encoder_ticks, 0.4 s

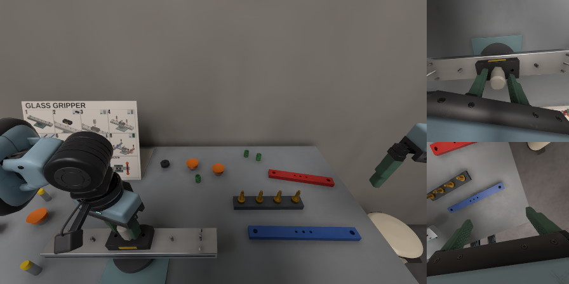R joints 145 74 -102 116 -75 102 -126, 402 -383 263, 0 1 -100, -21 -98 -1, 110. L joints 125 51 -101 130 94 -83 -119, 378 197 142, -1 -1 -100, 29 96 -1, 41. Torso joints 430. Base. Camera 188 0 534, 79 0 -61, 0 -100 0
3693,2895,888,3367,1198,3205,620,110,3468,2624,898,3523,3118,1100,695,41,430,0,0,2048

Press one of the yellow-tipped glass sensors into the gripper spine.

3691,2895,887,3368,1197,3203,620,110,3518,2631,916,3518,3181,1073,710,41,431,0,0,2048
